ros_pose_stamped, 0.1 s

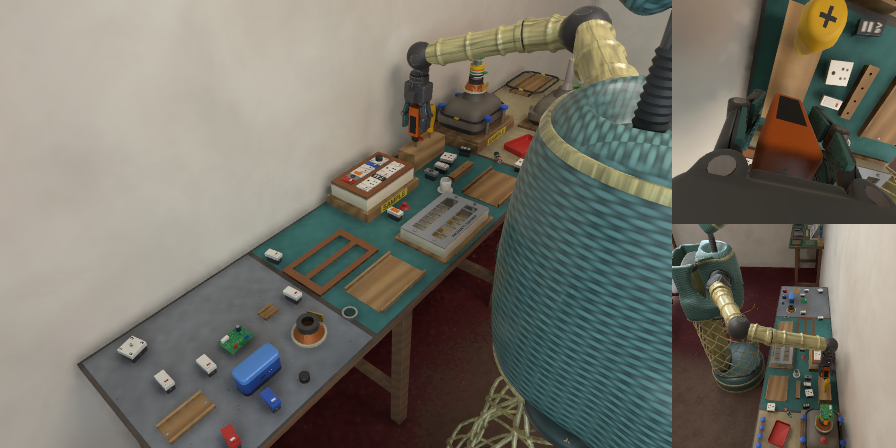R 706 -779 162, 2 0 -100, -98 18 -2, 58. Camera 63 655 933, 46 -65 -61, -84 -54 -6
pose: {position: {x: 0.7061, y: -0.7795, z: 0.1621}, orientation: {x: -0.641, y: 0.767, z: -0.005, w: 0.008}}
gripper: {position: 0.0577}

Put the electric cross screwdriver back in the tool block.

pose: {position: {x: 0.7056, y: -0.7787, z: 0.1624}, orientation: {x: -0.641, y: 0.767, z: -0.003, w: 0.009}}
gripper: {position: 0.0643}
